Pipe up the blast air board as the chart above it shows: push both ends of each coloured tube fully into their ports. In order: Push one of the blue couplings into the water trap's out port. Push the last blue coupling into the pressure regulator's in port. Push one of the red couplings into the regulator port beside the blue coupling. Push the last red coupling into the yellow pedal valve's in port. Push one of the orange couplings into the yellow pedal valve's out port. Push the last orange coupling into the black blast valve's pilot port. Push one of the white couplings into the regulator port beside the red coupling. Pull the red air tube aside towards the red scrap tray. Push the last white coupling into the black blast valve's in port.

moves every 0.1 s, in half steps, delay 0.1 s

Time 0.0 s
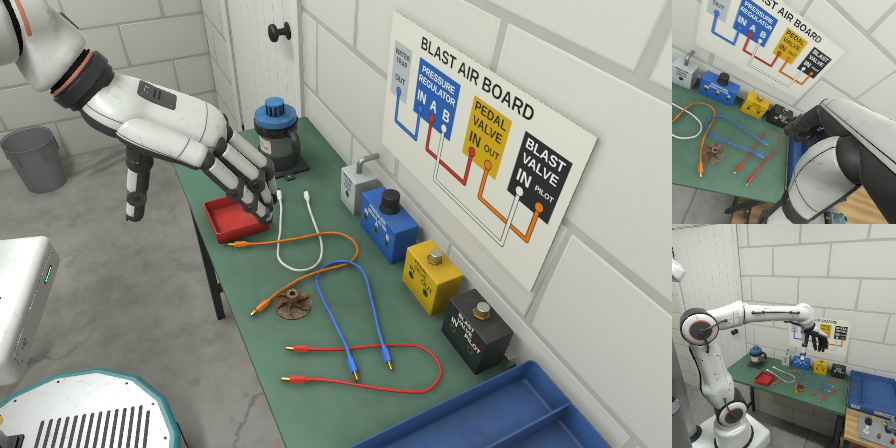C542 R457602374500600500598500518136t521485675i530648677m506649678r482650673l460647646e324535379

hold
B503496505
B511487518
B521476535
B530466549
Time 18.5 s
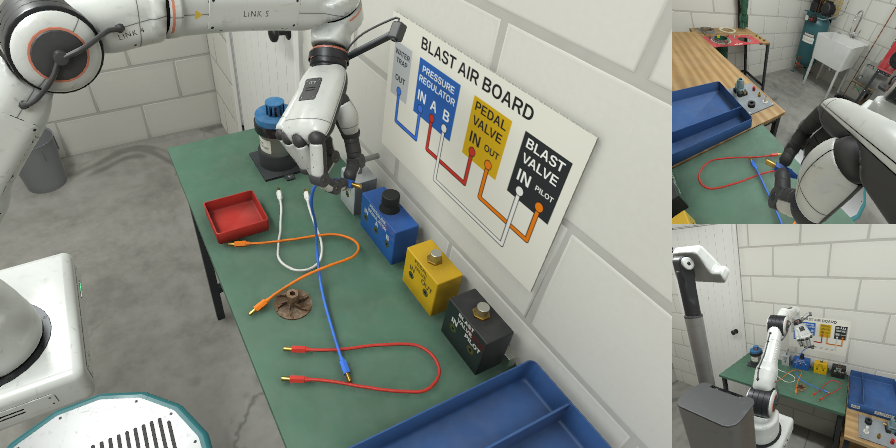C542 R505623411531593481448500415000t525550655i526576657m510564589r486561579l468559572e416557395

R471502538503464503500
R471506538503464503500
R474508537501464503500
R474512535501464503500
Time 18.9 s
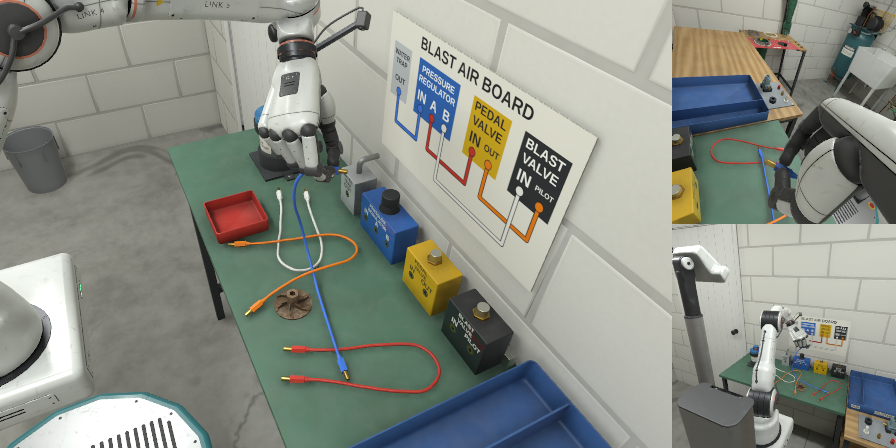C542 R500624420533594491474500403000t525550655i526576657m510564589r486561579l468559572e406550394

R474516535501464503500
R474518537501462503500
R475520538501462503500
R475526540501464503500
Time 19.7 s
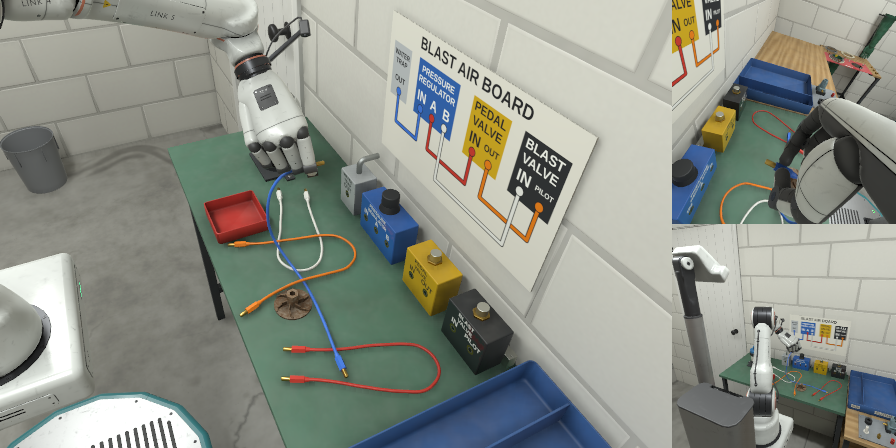C542 R489636440529595509529500404000t524550655i526576657m510564589r486561579l468559572e393543391

R482568561499474502500
R487578564502486501500
R494580564
R501584560
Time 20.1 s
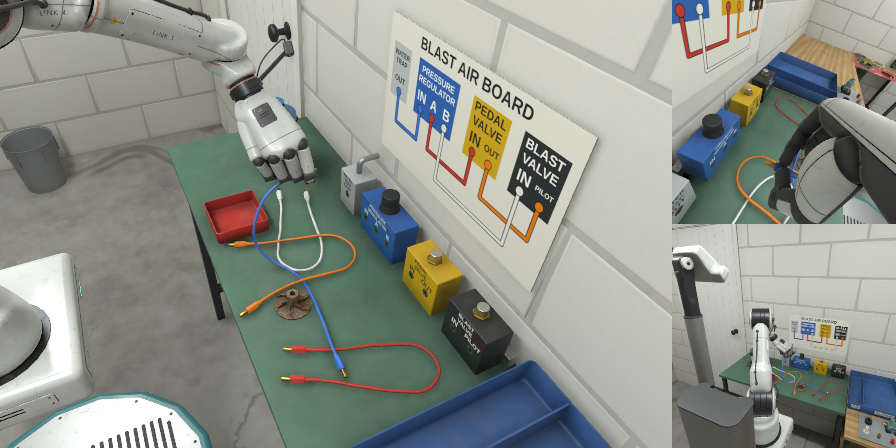C542 R486652453527595512543500410000t525550654i526576657m510564589r486561579l468559572e394546398

R509584557
R518586556
R524586556502498501500
R532584552
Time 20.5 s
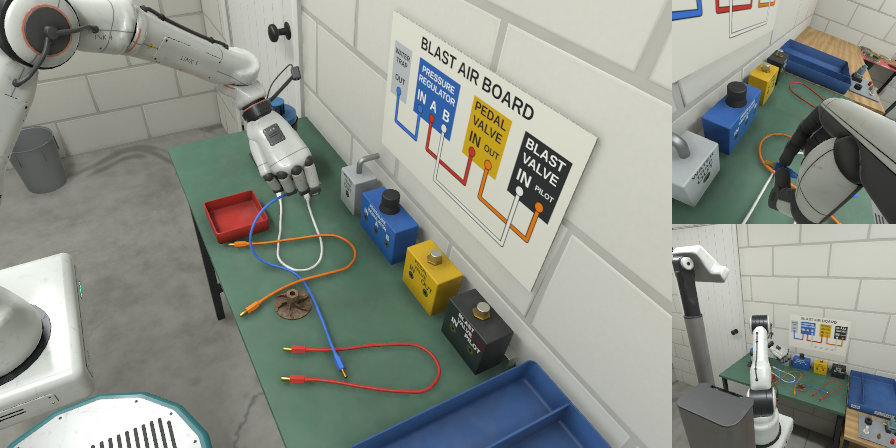C542 R489671467527596512543499410000t525550654i526576657m510564589r486561579l468559572e401558412

R537578545
R534562534
R528544521
R518520509
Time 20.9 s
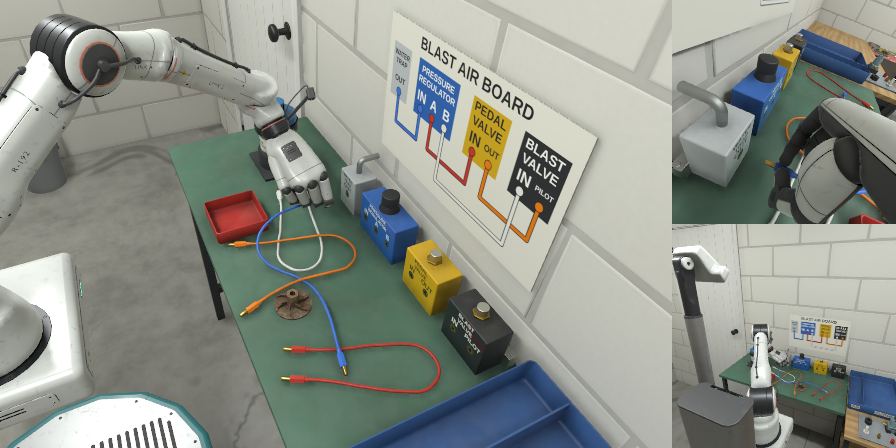C542 R496687477526596512544500410000t525550654i526576657m510564589r486561579l468559572e409573422

hold
hold
Rt500506497i501494497l501500500
Rt500504498i501496498
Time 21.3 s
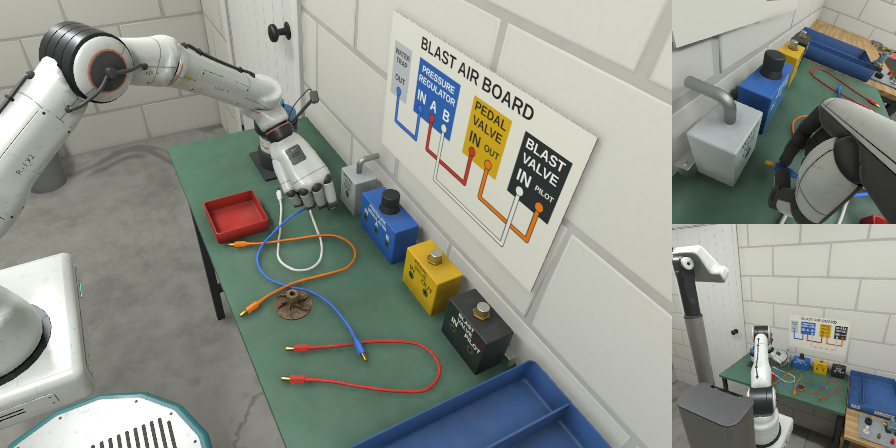C542 R497688477527595513544500410000t525550654i526576657m510564589r486561579l468559572e410576424

hold
Rm500500501l501500501
Rr500500501
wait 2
R512496502497500503500
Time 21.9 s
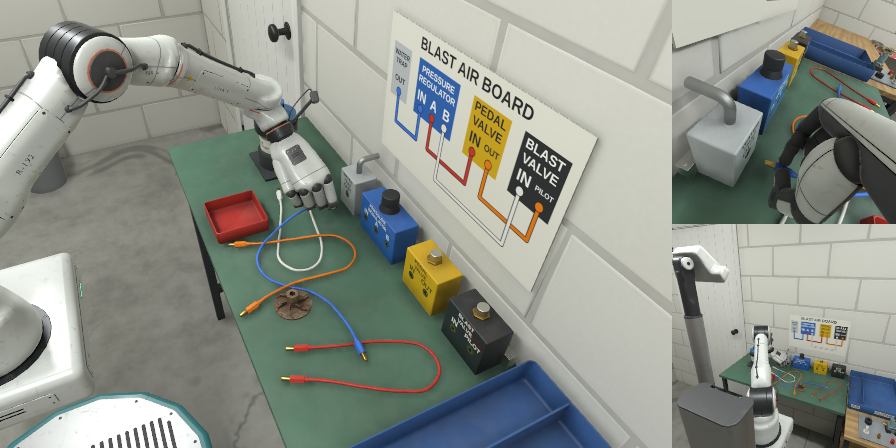C542 R497688477527595513544500410000t524550654i527576657m510564590r486561580l469559573e410576424

R523496506495502507500
R525498507497502509500
R519498505497502508500t500505498i501495497
R516496504499500504500t500504499i501496498r500500499
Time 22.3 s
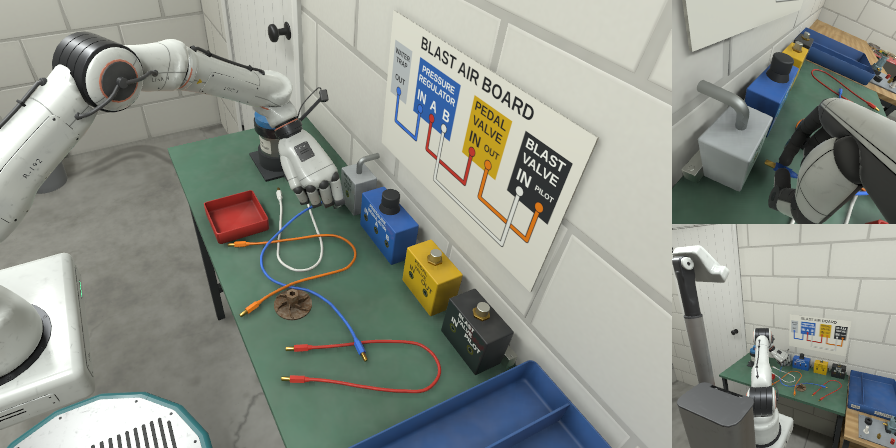C542 R501688479522597510543500410000t524550654i527576657m510564590r486561580l469559573e413582425

R514498503
R512496502
R509498503
hold
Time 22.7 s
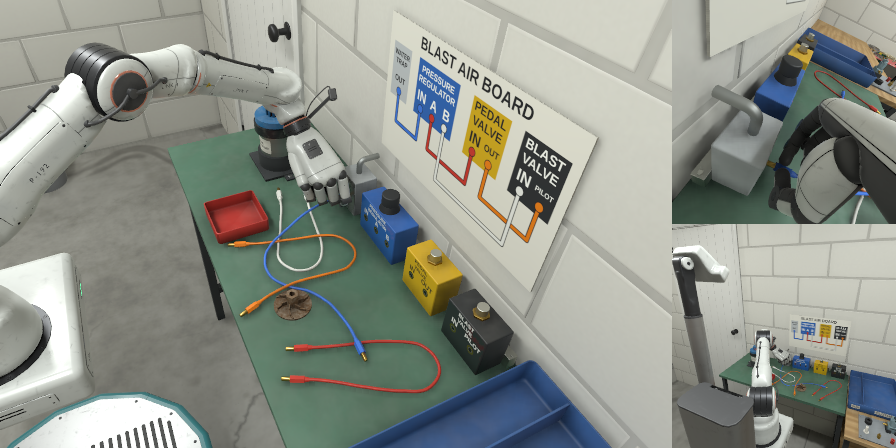C542 R504688480520597510543500410000t524550655i527576657m510564590r486561580l469559573e415586426

hold
R501496498
hold
Ri500496498r500500501
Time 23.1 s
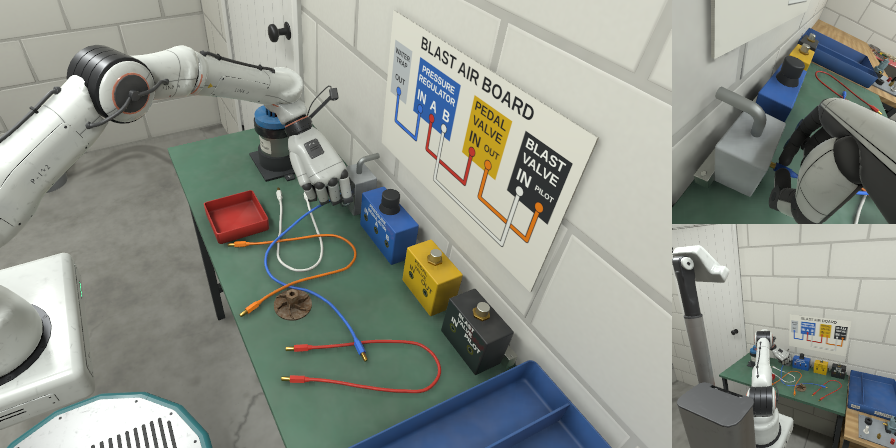C542 R505688480521597510543500410000t524550655i527576657m510564590r486561580l469559573e415586426

R501496498t501502499i500497498m499499502r500499502l501499501
R502496501m499499503r500499503l501499502
Ri500498498m500499504r500498503l501499503
Rm500500504r500499503l501499503
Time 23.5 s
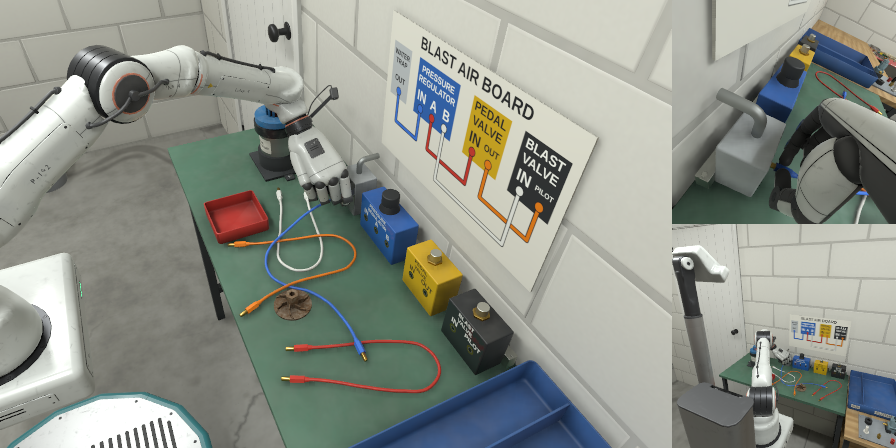C542 R505688481521597510543500410000t524550655i526577657m509563592r486560582l469558574e416586426

Rm500500503
hold
Rt501503499i501496498m500500502r500499501l501499501
R501498498t502507497i502492496m500500501
R502498501t502513494i502487493m500500499r500500499l500500499
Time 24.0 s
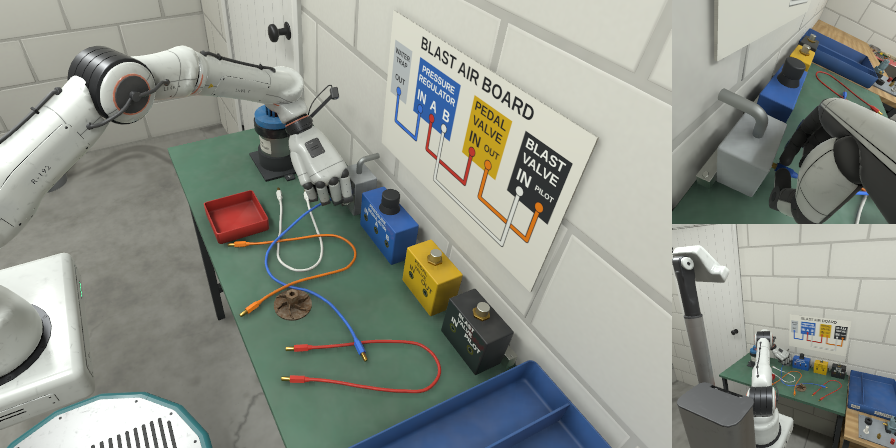C542 R505688481521597510543500410000t524550655i526577657m509562596r486559585l470557577e416587426

R504496501t503518491i503482489m500501496r499501497l500501498
R508496503t504521489i505480487m500500496r499501496l500501497
R511498504t504524487i505477484m500501496r500501496l500501497
R516498508t505527485i506475482m500501497r500501497l500501498
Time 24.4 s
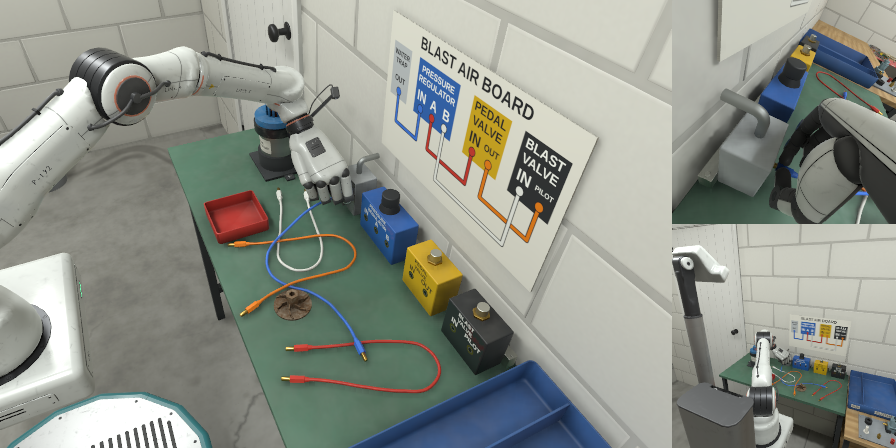C542 R506688481521597510543500410000t524551654i527576657m509563593r486559583l469558575e416588427

R514498507506500502500t505529483i506472479r500502498l500501498
R516496508511500504500t506530482i507471478
R517494511513500505500m500500499
R514492509512498507500r500500499l501501500
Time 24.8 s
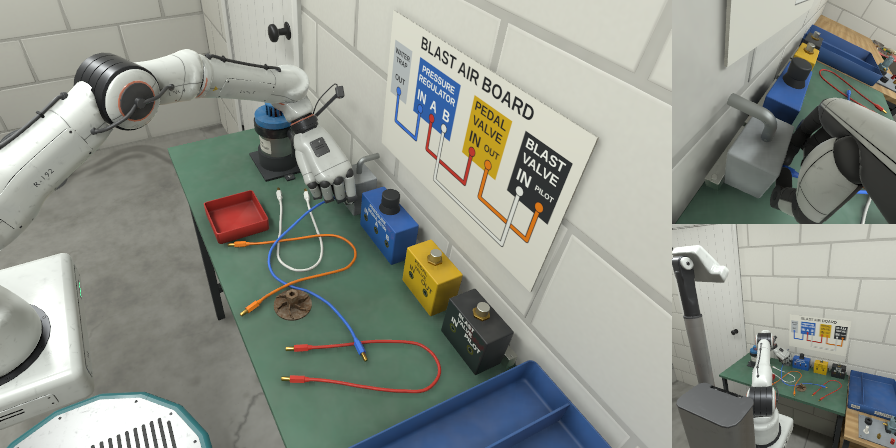C542 R508688483519597513542504410000t523552654i526577657m509564590r486561580l469559573e417589426

R514496509515498505500
R516498508515498505500
R517498506513498505500
R519496505513498505500
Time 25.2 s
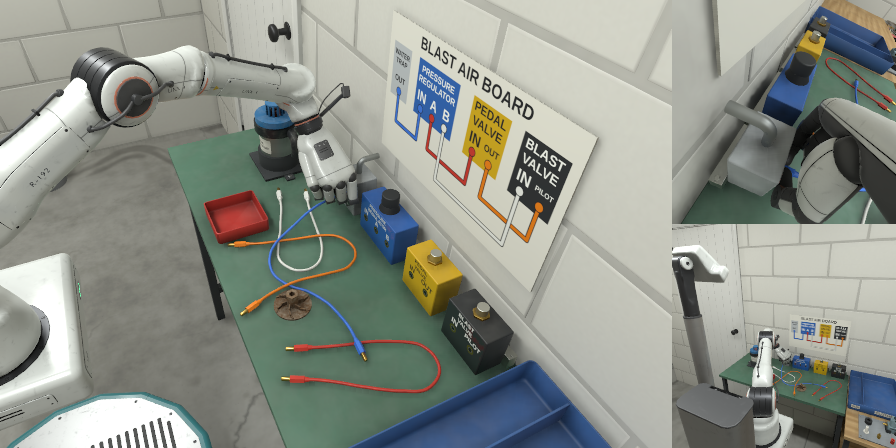C542 R508688483515596522542514410000t522552654i526577657m509564589r486561580l469560572e419586423

R519494507509498503500
R517494511
hold
hold
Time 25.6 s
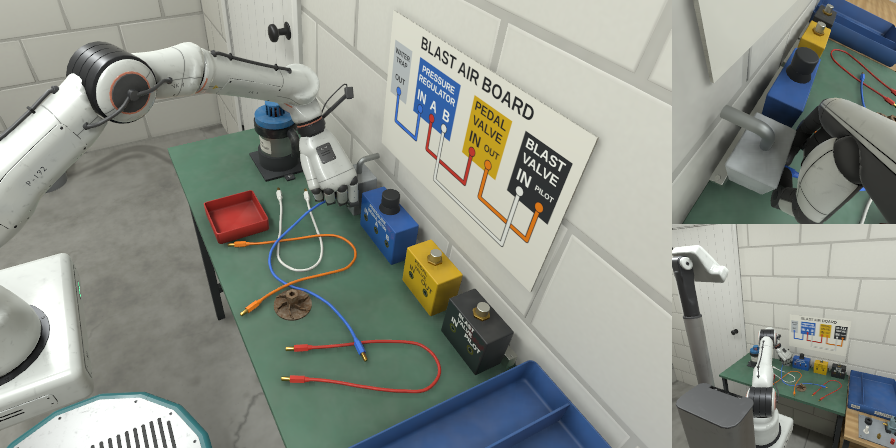C542 R508688483512595528541520411000t522552654i526577657m509564589r486561580l469560572e419583421

R509494503t506526484i506473481m500501499r499501499l500500499
R501496498t505522487i505477484m500501498r499501498
R498496495t504518490i504481488m500501497r500501497l500501498
R498496495t503514492i503485490m500501496r500501497l500501498
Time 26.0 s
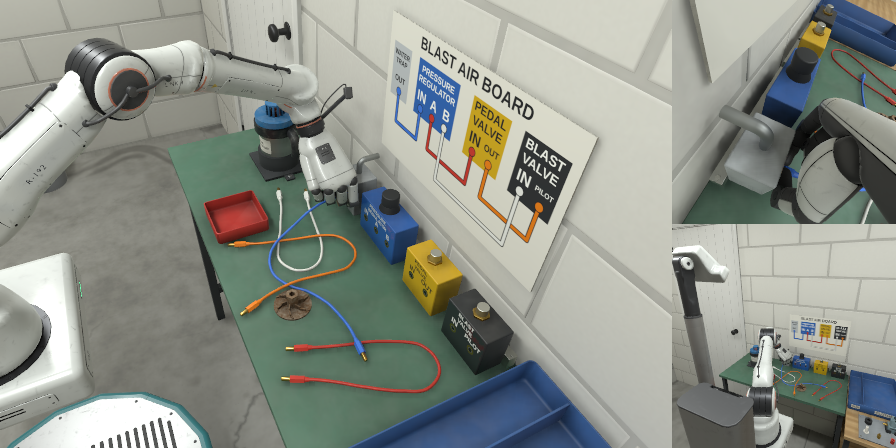C542 R508688483513595528542521411000t523552654i526577657m509565587r485562578l468560571e419582421

R498496495t503510495i502489494m500501497r500501497l500501498
Rt501506497i500493496r499502498l500501499
Rt500503498i499495497m500500501r499501500l501500501
Rt501502498i500497498m500499504r500500502l501499502
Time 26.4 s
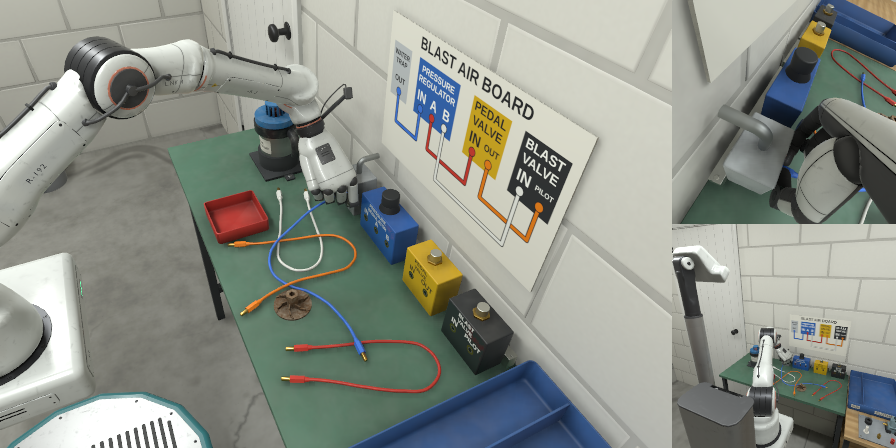C542 R508688483512595528542521412000t523551655i526577657m509566584r485562576l467561569e418581421

R497496497499500502500t501501499i501498499r500499502
Rt500501500i500499500m500500499r500500499l500500499
R499496497t499500500i500501500m500501497
R499494497t499499500m500501497l500501499
